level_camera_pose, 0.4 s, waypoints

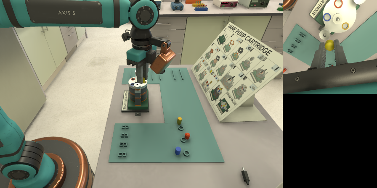R -1 340 515, 0 100 -1, 57 1 82, 19. Camera 496, -1 63 78, 100 1 0
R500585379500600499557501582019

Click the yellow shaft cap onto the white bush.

R495588391500600500551500586000
